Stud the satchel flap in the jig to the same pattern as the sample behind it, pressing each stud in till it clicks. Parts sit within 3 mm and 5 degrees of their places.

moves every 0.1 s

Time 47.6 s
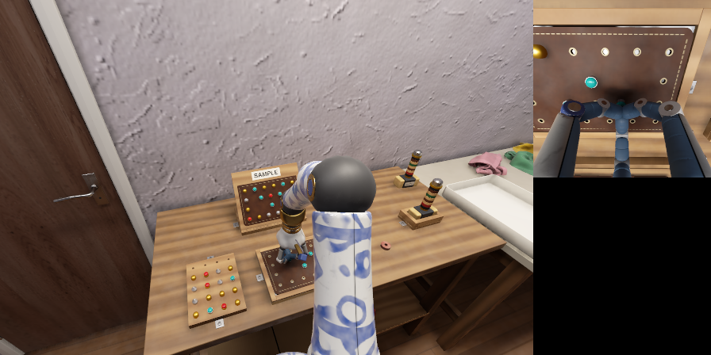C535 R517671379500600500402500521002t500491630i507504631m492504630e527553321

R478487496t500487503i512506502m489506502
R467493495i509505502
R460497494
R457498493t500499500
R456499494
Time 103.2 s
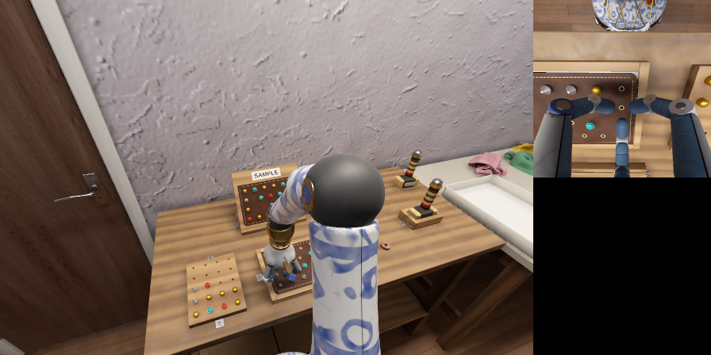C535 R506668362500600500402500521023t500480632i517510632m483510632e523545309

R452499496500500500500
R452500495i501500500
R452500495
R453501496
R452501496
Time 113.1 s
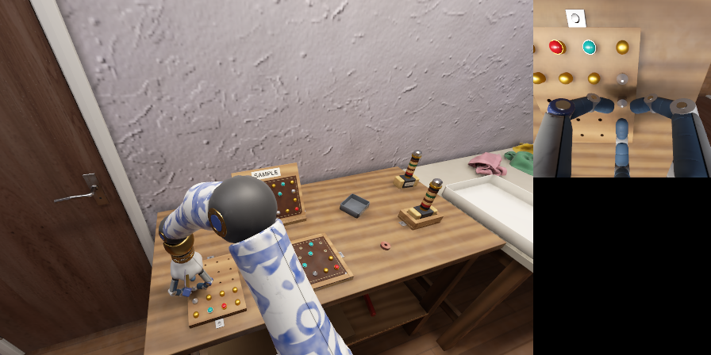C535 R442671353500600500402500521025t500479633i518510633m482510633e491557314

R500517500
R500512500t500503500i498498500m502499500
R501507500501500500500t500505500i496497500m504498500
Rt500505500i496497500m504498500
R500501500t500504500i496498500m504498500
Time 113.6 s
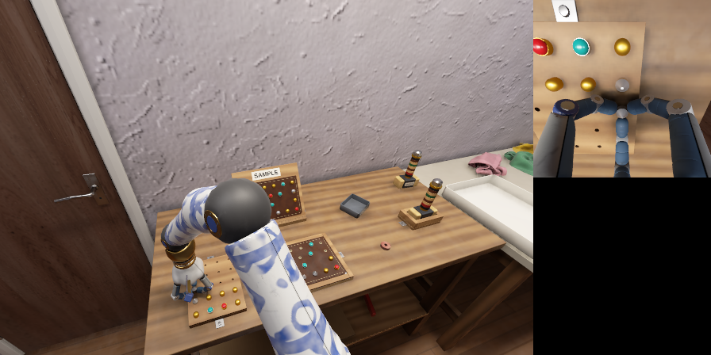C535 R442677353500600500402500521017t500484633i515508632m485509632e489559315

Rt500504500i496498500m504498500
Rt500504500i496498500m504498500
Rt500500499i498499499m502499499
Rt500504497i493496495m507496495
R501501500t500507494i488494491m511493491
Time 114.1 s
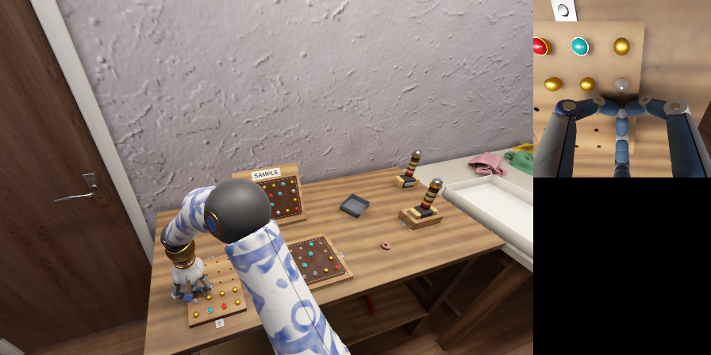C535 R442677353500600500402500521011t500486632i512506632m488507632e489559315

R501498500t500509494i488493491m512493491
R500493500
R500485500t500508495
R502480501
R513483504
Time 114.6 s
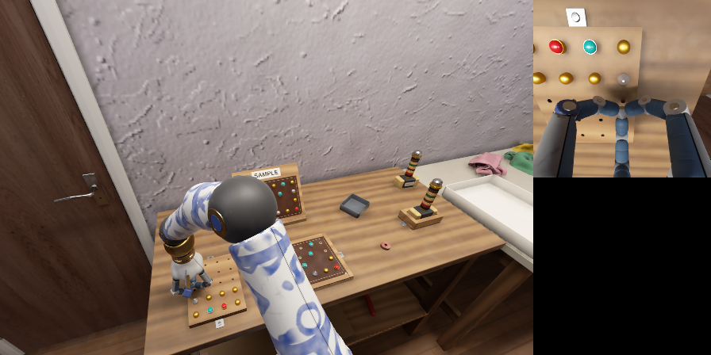C535 R443672353500600501402500521011t500487632i512506632m488507632e491556313

R525488508
R537493512
R545497515
R548498516
R548498517
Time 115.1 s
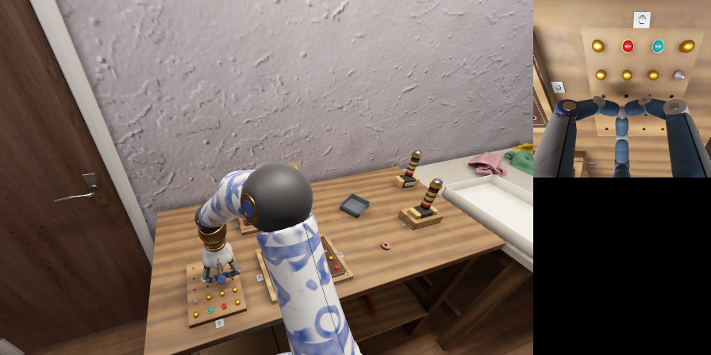C535 R466668361499600501402499521011t500487632i512506632m488507632e503551313

R548499517
R549499516
R549499516
R548500516
R547500516
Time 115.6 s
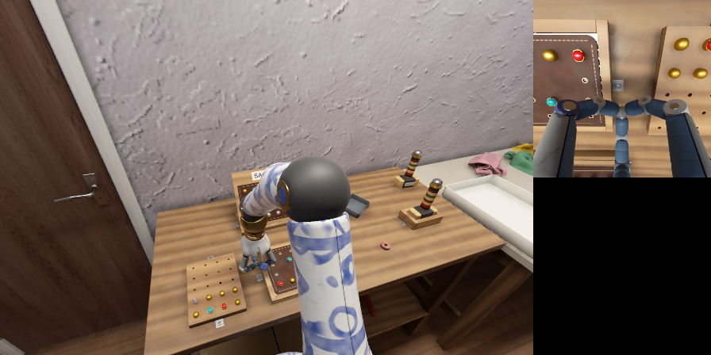C535 R493668370500600501402500521011t500487632i512506632m488507632e515549315

R548499516
R548499516
R548500517
R548501517499500500500
R548501516
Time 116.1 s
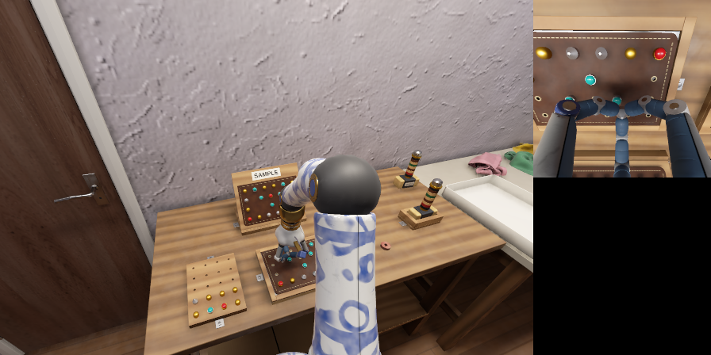C535 R519668380499600500402499521011t500487632i512506632m488507632e527551318

R548501516
R548501516
R548501517
R547501516
R540502513
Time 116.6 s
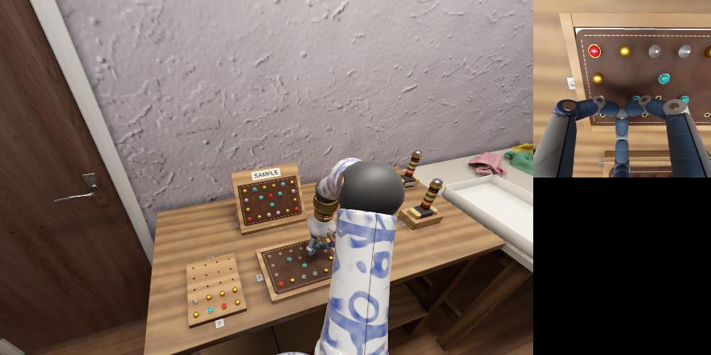C535 R543668388499600500402500521011t500487632i512506632m488507632e539556324

R530502510
R516501506
R505501502
hold
hold
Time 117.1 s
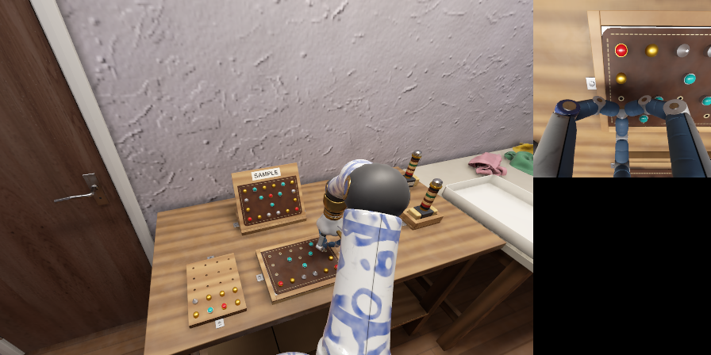C535 R552669391500600500402500521011t500487632i512506632m488507632e543559325

R501509499
R502517499
R501517500
R500513499
R500507499
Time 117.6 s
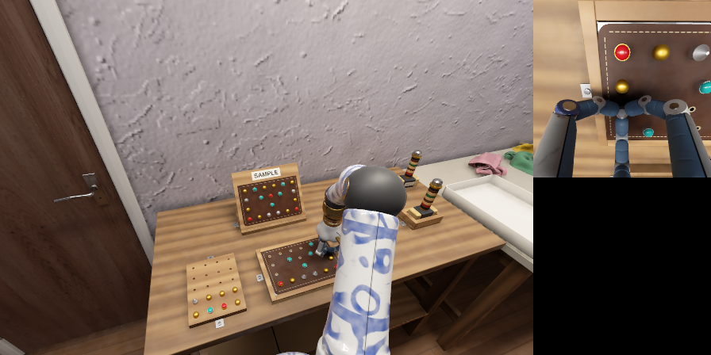C535 R552677390500600500402500521011t500487632i512506632m488507632e544562328

R500502500
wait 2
Rt500504498i494497496m506497496
R500499500t500501500i499500500m501500500
Rt500499500i501500500m499500500
Rt500498500i501501500m499501500
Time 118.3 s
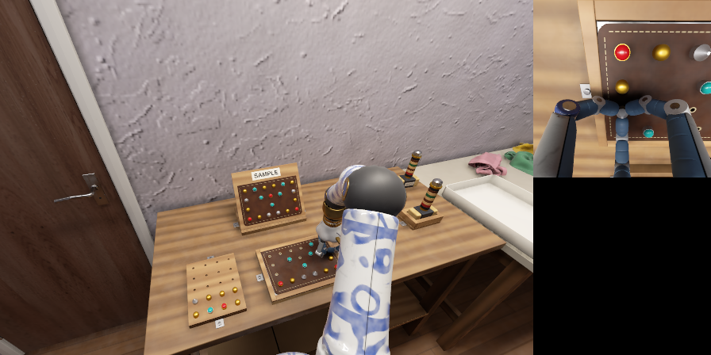C535 R552676390500600500402500521013t500486632i513507632m487507632e544562328

R500499500t500497499i502501499m498501499
R500498500t500497499i502501499m498501499
R500495500t500496500i504503500m496502500
R500492500t500503501i498500501m501499501
R500490500i497499501m503499501
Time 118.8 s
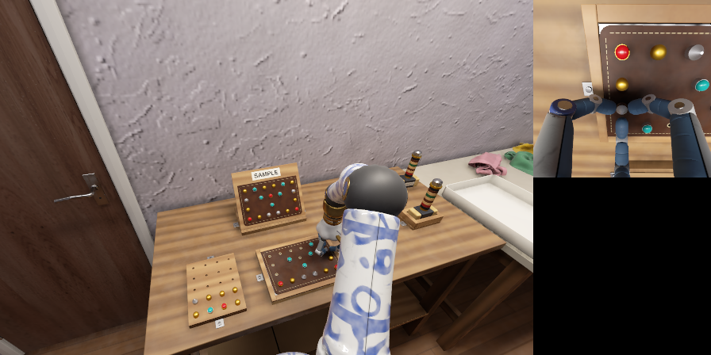C535 R552674390500600500402500521018t500484632i515508632m485508632e543561327

R500489500t500505501
R500493500t500504500i496498500m504498500
Rt500504500i496498500m504498500
Rt500504500i496498500m504497500
Rt500504500i496497500m504497500
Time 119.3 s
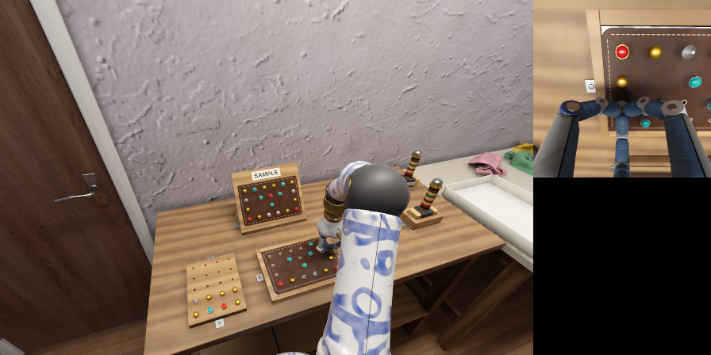C535 R552672390500600500402500521005t500490633i509505633m490505633e543559326

R500503500t500505500i496497500m504497500
R500506500t500505500i496497500m504498500
R500510500t500502500i498499500
R500513500t500503498i496498497m504498497
R500514500t500504497i494496496m506497496
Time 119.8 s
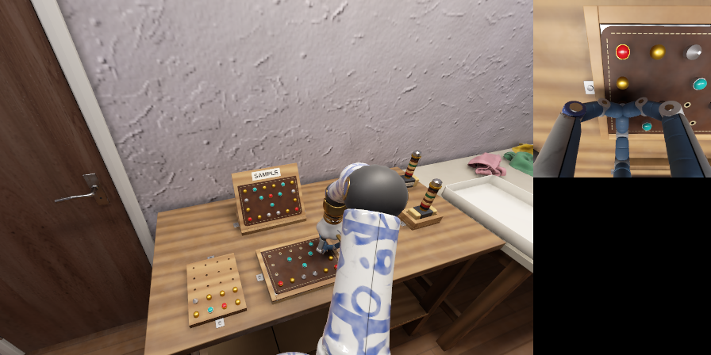C535 R552674391500600501402500521001t500493632i508505632m492505632e543560328

hold
hold
R499500500t500503499i495497498m504497498
R497490499t500501500i498499500m502499500
R489486495t500500499i501501499m499501499
R478488489t500493500i506503500m494503500
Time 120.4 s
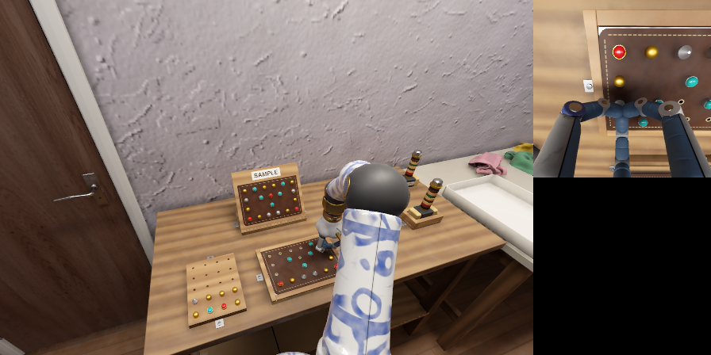C535 R551671390500600500402500521000t500493632i507504633m493504632e542558325

R467494484t500487501i510506500m490506500
R460497481t500489501
R457498479
R457498479t500498500
R457499479
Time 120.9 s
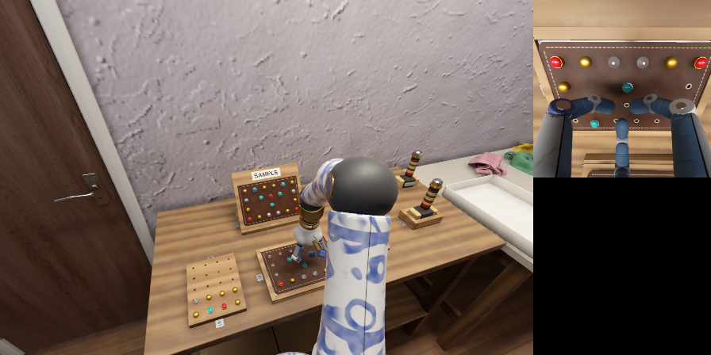C535 R529668379500600500402500521024t500480633i517510633m483510632e532551318

R457499479i501500500
R458499479
R458500480500500500500
R457501480
R456501480
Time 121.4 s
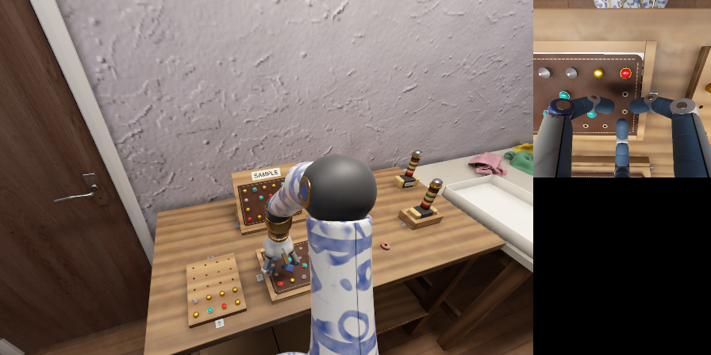C535 R505668368501600501402500521025t500480633i518510633m482510632e522547313

R457500479
R458501479
R458501480
R459502481
R465503483
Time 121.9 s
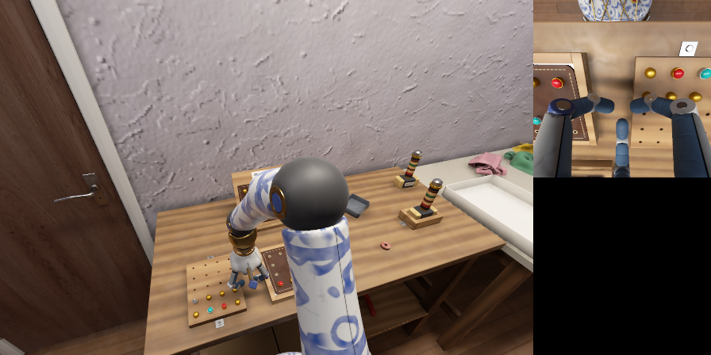C535 R482669356501600500402500521025t500480633i518510633m482510632e512547309

R473503487
R485501493
R495500498
hold
hold
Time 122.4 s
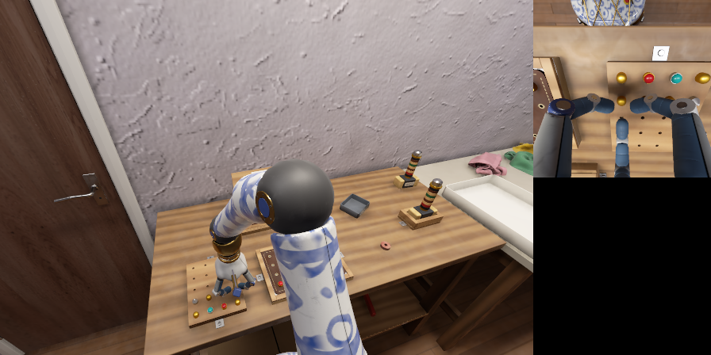C535 R474670352500600500402500521025t500480633i518510633m482510632e508547309

R501509501
R501518501
R500518501
R500512500t500503500i498499500m502499500
R500506499t500505500i496498500m504498500
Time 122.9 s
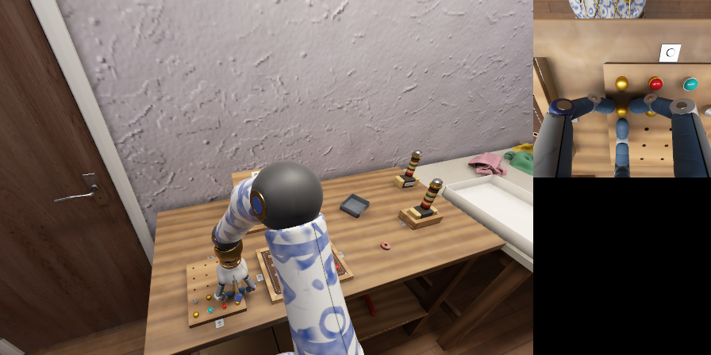C535 R474677353500600500402500521022t500481633i517510633m483510632e506550313

R500503500t500505500
Rt500504500i496497500m504497500
Rt500504500i496498500m504497500
Rt500504500i496498500
Rt500500499i498499499m502499499
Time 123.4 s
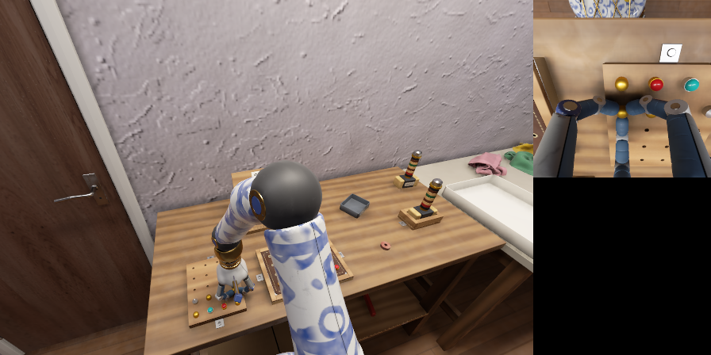C535 R474677353500600500402500521012t500487633i513507633m487507633e506551313

R501501500t500504496i493496495m506496495
Rt500507494i489494491m511493491
R501498500t500509494i488493491m512493491
R500493500
R500485499
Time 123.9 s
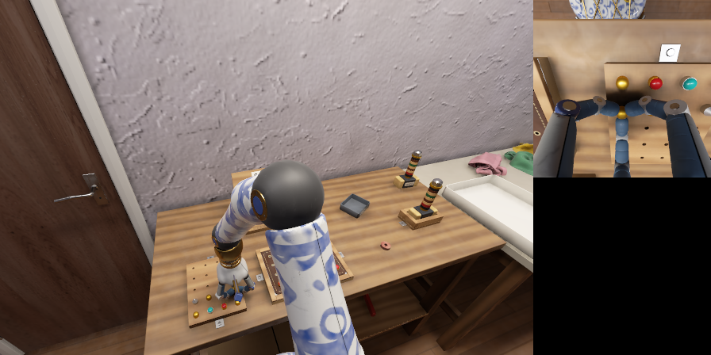C535 R474675352500600500402500521011t500487631i511507631m488507631e507550313

R502480500
R512482505
R524487510
R536492515
R543496518
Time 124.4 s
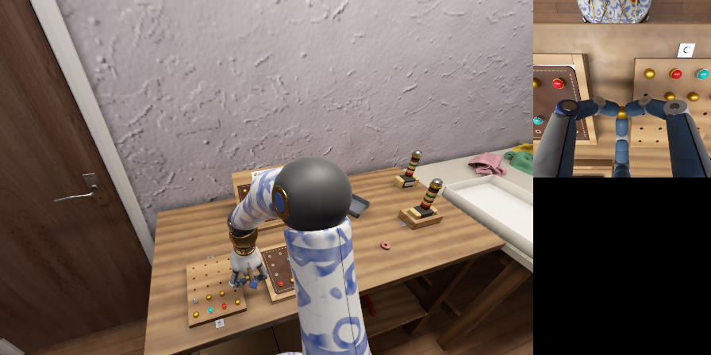C535 R484668357500600500402500521011t500487632i511507631m488507631e514546309

R547500519
R546502519
R539503516
R529503512
R516502506
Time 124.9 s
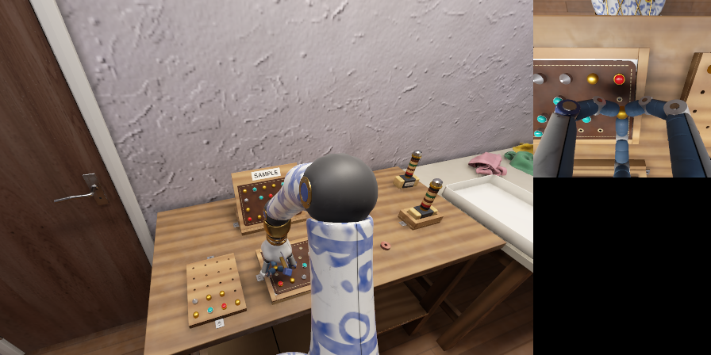C535 R507669366500600500402500521011t500487632i511507631m488507631e523547312

R505501502
hold
R500500500
R500501500
R499509500
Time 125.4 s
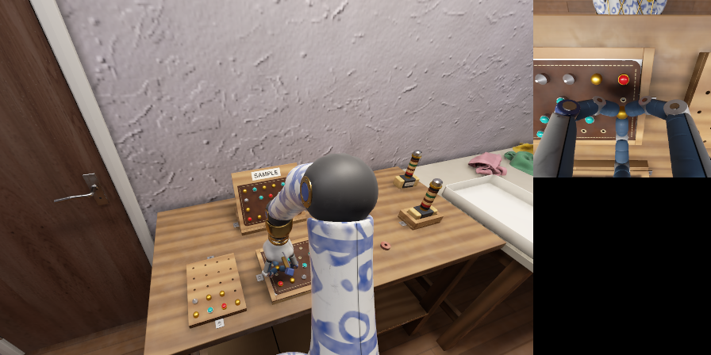C535 R507670367500600500402500521011t500487632i511507631m488507631e523547313

R498517500
R499517500
R500512500
R500506500
hold
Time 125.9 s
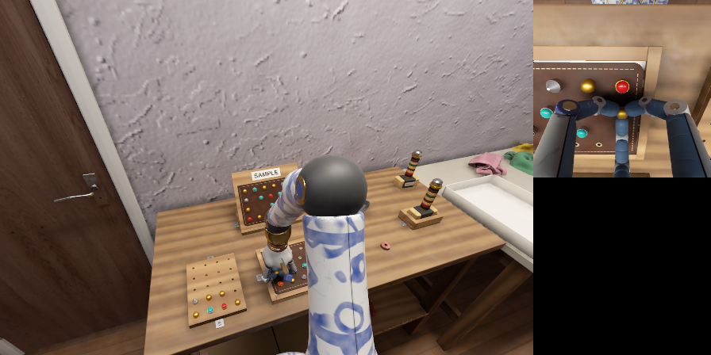C535 R507677367500600500402500521011t500487631i511507631m488507631e522550318

R500500500
hold
Rt500506496i492494494m509495494
Rt500502499i497498498m503498498
R500499500t500499500i501500500m499500500
Ri501501500m499501500
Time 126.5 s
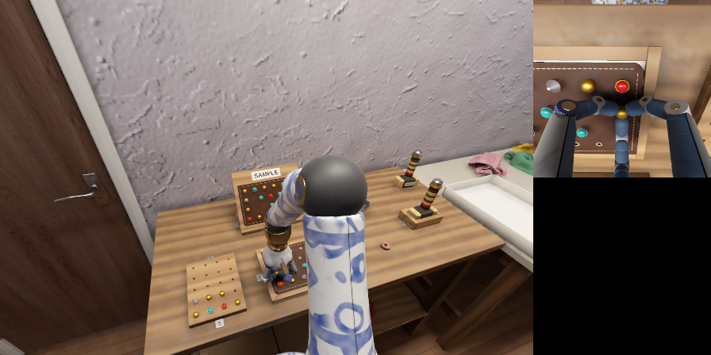C535 R507676367500600500402500521013t500486632i513507632m487507632e522550317

Rt500498500i502501500m498501500
R500499500t500498500i502501500m498501500
R500498500t500495500i503502500m496502500
R500495500i503502500m497502500
R500493500t500503501i498499501m502499501
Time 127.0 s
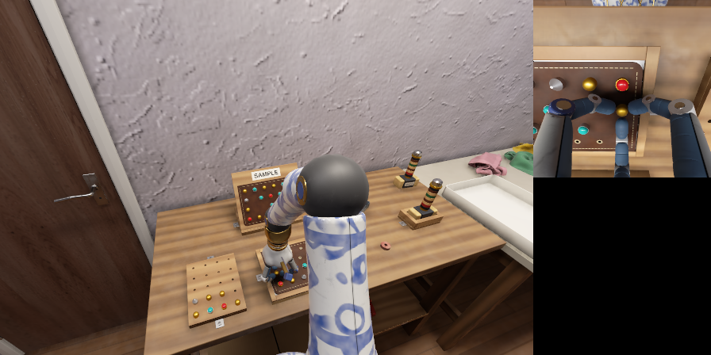C535 R507675367500600500402500521022t500481632i516509632m483509632e522550317

R500492500
R500492500t500505501i496498501m504498501
R500495500t500505500i496497500m504498500
Rt500505500i495497500m505498500
Rt500505500i495497500m505497500
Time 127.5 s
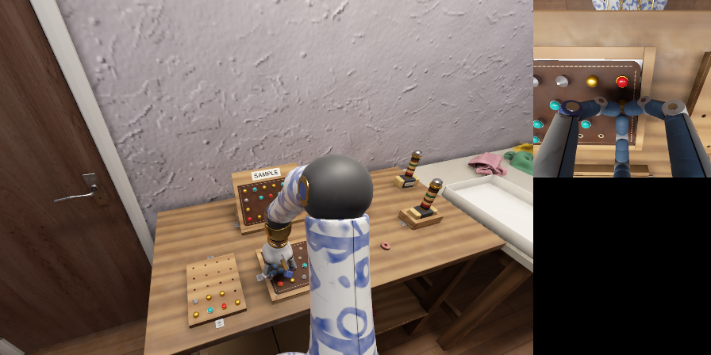C535 R507672367500600500402500521008t500489633i511506633m489507633e523549315

Rt500505500i495497500m505497500
R500503500t500505500i495497500m505497500
R500506500i496498499m505497499
R500510500t500503498i496498497m504498497
R500516500t500507495i491495493m508495493
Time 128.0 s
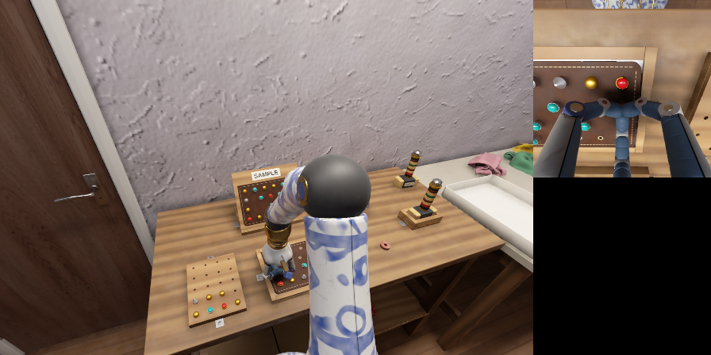C535 R507674367500600501402500521000t500493632i507504632m493504632e522549316

R500515500t500510493i486492489m513492489
Rt500511494i485491490m514491490
hold
hold
R500499500t500507497i489493493m511494493
R498487500t500499500i498498498m502499498
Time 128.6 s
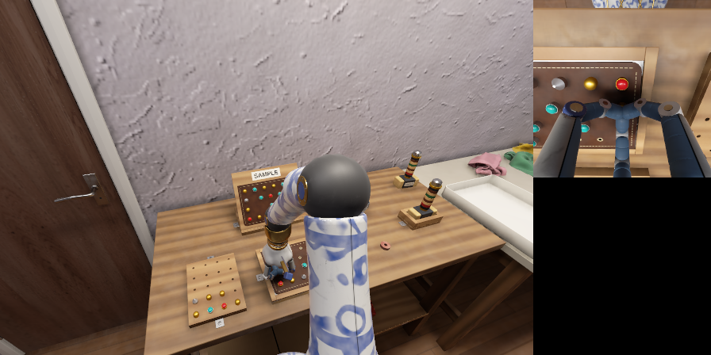C535 R507674367500600501402500521000t500494630i506504631m494504630e522549316

R488483496t500489502i508504501m492505501
R477487490t500486502i512506501m488506501
R466493486m490506502
R458497484
R455499482
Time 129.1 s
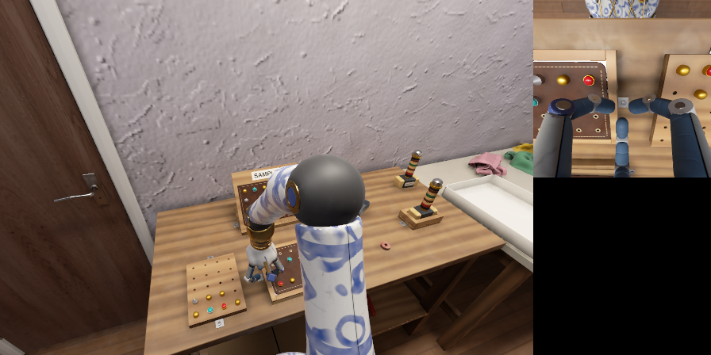C535 R492668361500600500402500521023t500480633i517509633m483510633e517546310

R454500482
R454500482
R456501483
R463503485
R472505489
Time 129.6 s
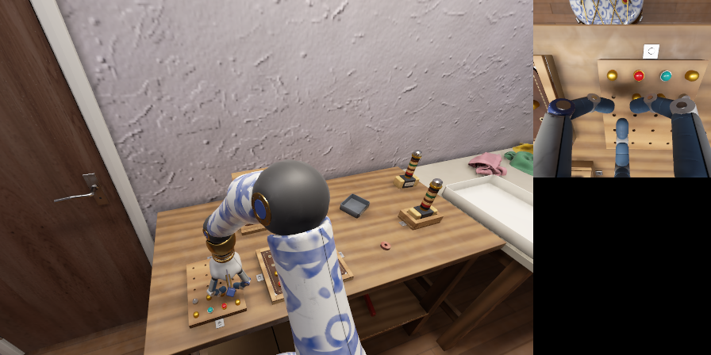C535 R470669352500600500402500521024t500480633i518510633m483510633e506548309

R484503494
hold
hold
hold
R500509500
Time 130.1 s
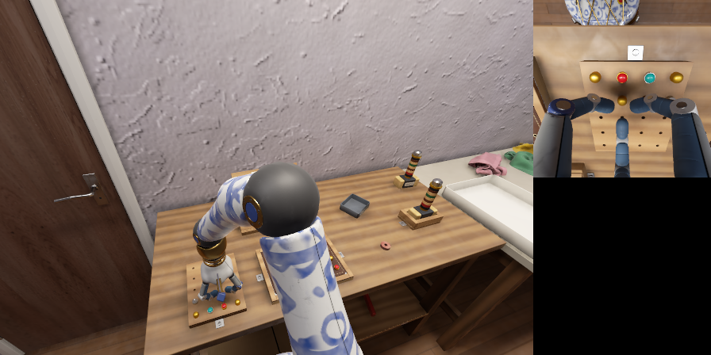C535 R465670349500600500402500521024t500480633i518510633m483510633e504548309

R500518500
R500517501
R500512500t500504500i497499500m502498500
R500507500t500506500i495498500m504497500
Rm504497500
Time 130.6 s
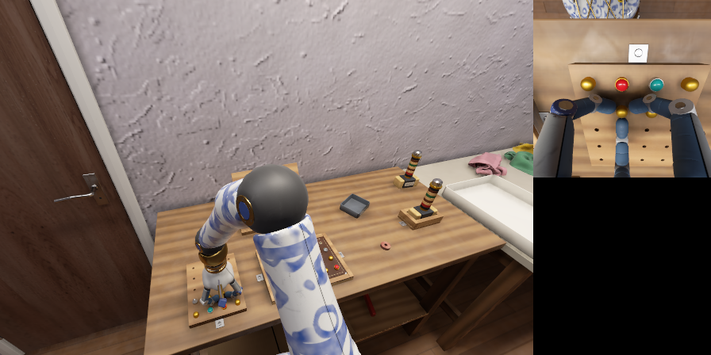C535 R464677349500600500402500521019t500483633i516509633m484509633e502552313

R500501500t500504500i496497500m504498500
Rt500504500i496497500m504498500
Rt500499500i500499500m501500500
Rt500502497i495497496m505497496
Rt500506495i490495493m510495493
Rt500509493i487493490m513493490
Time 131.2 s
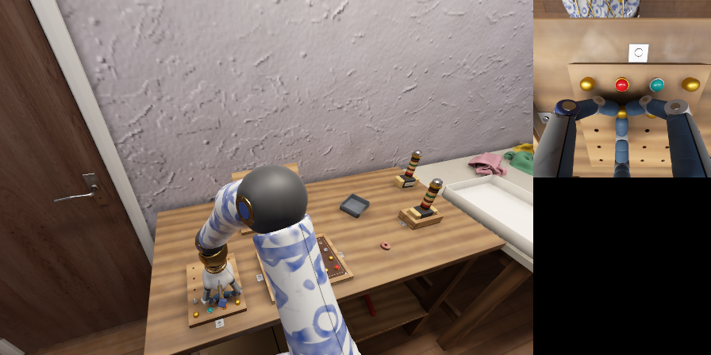C535 R464677349500600500402500521011t500487632i512507632m488506631e501552313

R500497500t500509495i488494492m512494492
R500493500t500508495
R500486500
R502480501
R511482506
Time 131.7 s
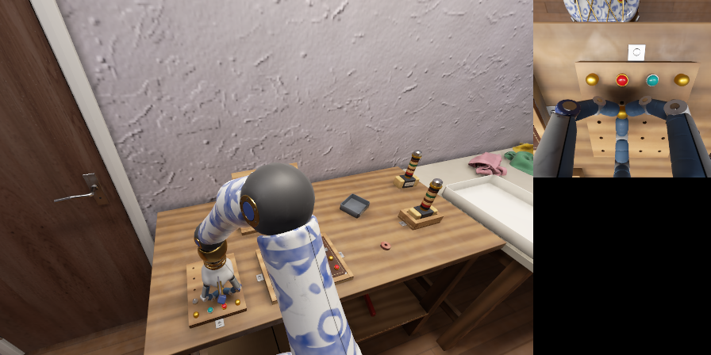C535 R464673349500600500402500521011t500487632i512507632m488507632e504549310

R522488512
R532493518
R538497522
R541498524
R542499525
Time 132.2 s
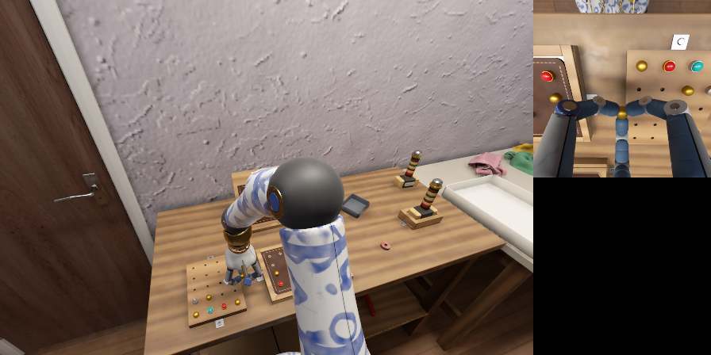C535 R482668360500600500402500521011t500487632i512507632m488507632e513548311

R542499524
R541499524e513503507
R541499524
R541500524
R542500525
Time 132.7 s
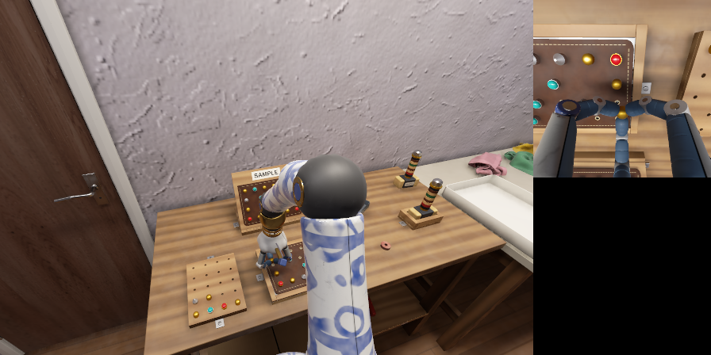C535 R505668374500600500402500521011t500487632i512507632m488507632e522550316

R541500524
R541500524
R541500524
R541501524
R541501524
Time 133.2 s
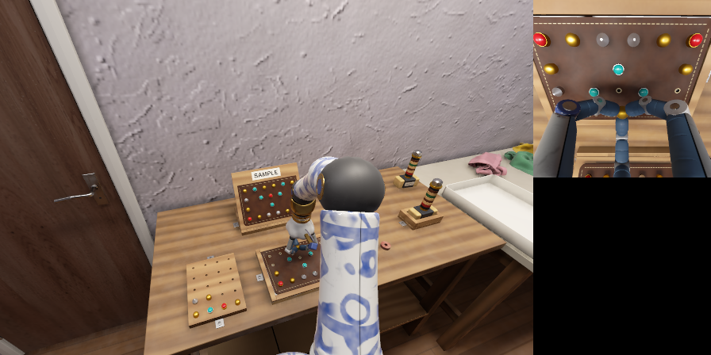C535 R528668387500600500402500521011t500487632i512507632m488507632e532555323

R541501524
R540502523
R534503520
R526502516i489493491m511493491
R514501509
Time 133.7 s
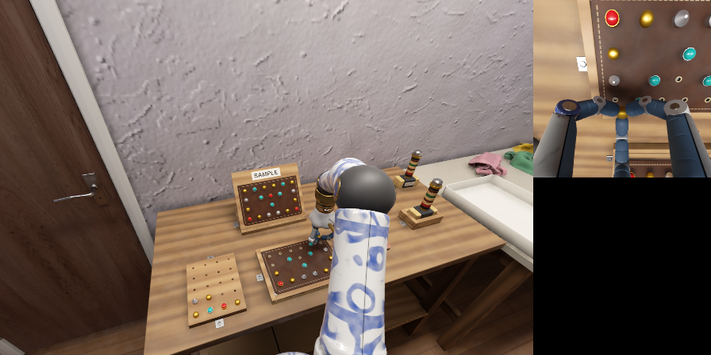C535 R548669399500600500402500521011t500487632i512507632m488506631e541563330

hold
hold
hold
R501509499
R502517499
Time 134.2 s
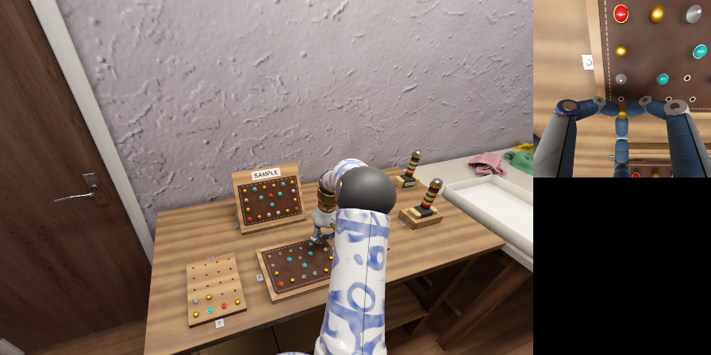C535 R549669400500600500402500521011t500487632i512507631m488506631e541564331

R502518500
R501513500
R500507500
hold
hold
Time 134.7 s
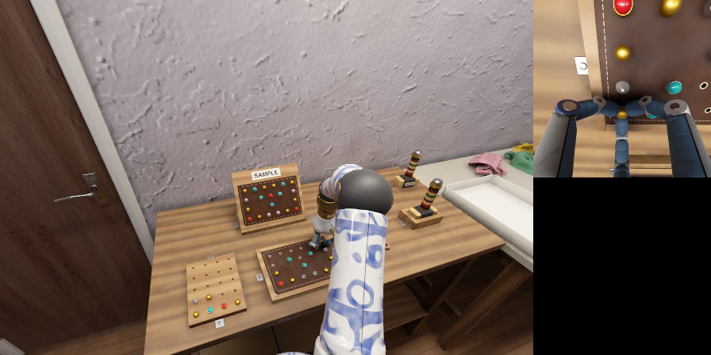C535 R549677399500600500402500521011t500487631i512507631m488506631e542566333

Rt500506497i491494494m509495494
R500499500t500502499i497498498m503498498
Rt500499500i501500500m499500500
R500499500t500499500i501501500m499501500
Rt500498500i501501500m499501500
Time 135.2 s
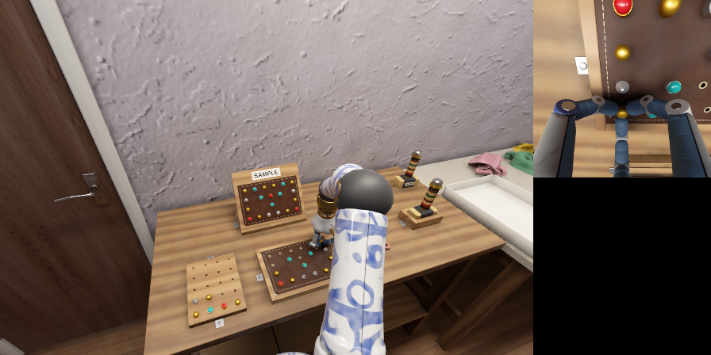C535 R549676399500600500402500521013t500486632i513507632m487507632e542566333

R500498499t500498500i502501500m498501500
R500495499t500495500i504502500m496502500
R500492500t500503501i498499501m502499501
R500492500m504499501
R500493500t500505500i496498500
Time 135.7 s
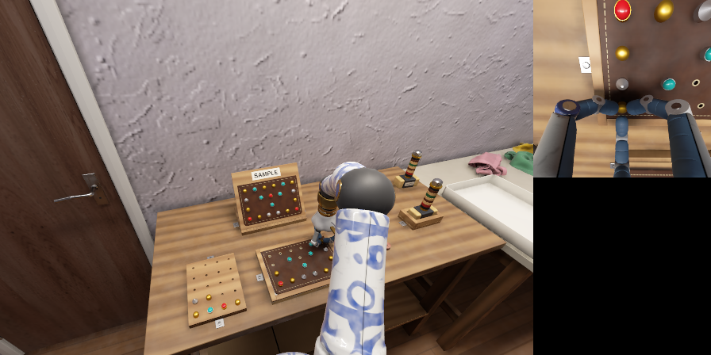C535 R549673399500600500402500521013t500486633i513508633m487507633e542565332

R500495500t500505500i495497500m505498500
Rt500505500i495497500m505497500
hold
Rt500505500i495497500m505497500
R500503500t500505500i495497500m505497500
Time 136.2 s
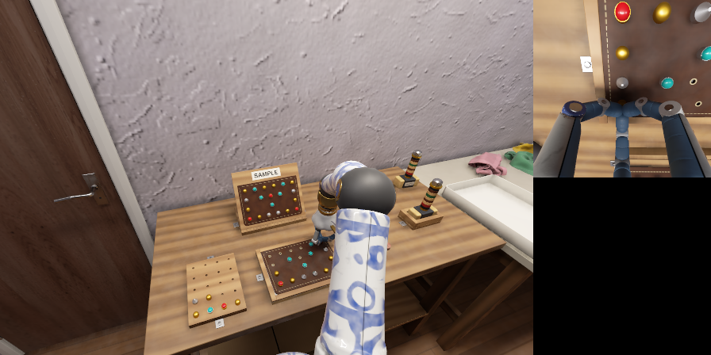C535 R549672399500600500402500521001t500492633i508505633m493505633e542564331

R500506500t500504497i494497496m506496496
R500510500t500504497i495497496m505497496
R500516500t500507495i491494493m509494493
R500515500t500511493i486492489m514492489
R500514500t500512493i485491489m515491489
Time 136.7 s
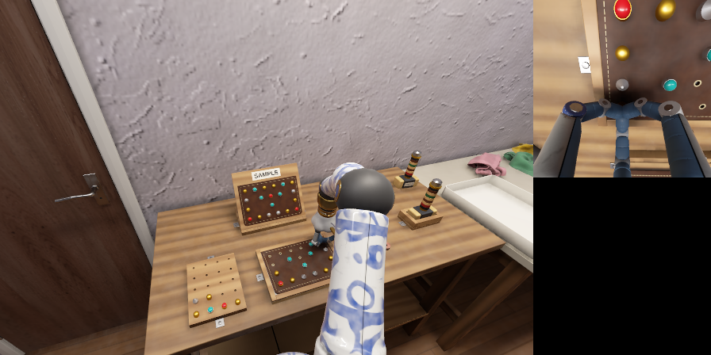C535 R550674400500600501402500521000t500494631i506504631m495504631e542565333

hold
hold
R499499500t500508496i488493493m511493493
R497488499t500499499i497498497m502498497
R488484494t500489501i508505500m491504500
R476487486t500486502i512507501m488507501
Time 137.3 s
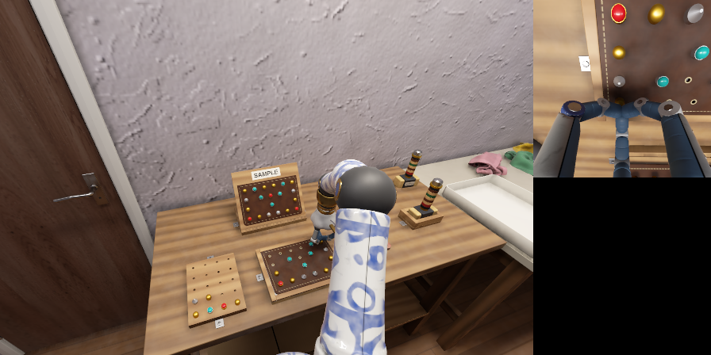C535 R547670398500600501402500521001t500491631i507504631m493504631e540563330

R465494480t500489502
R457497477t500495500
R453498474
R453498474
R454499475
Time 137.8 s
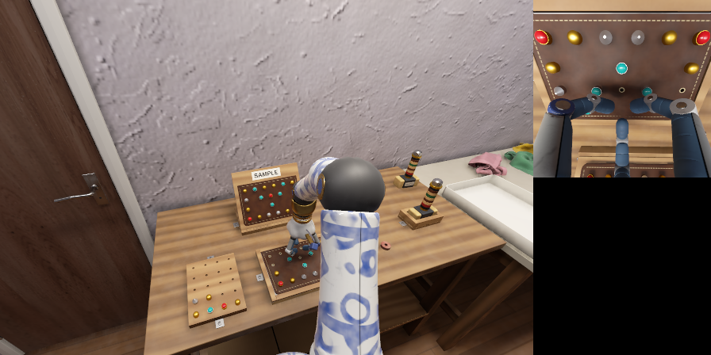C535 R527668387501600501402500521024t500480633i518510633m483510633e530554322

R454499475
R454499474
R454500474
R454500475
R454500475
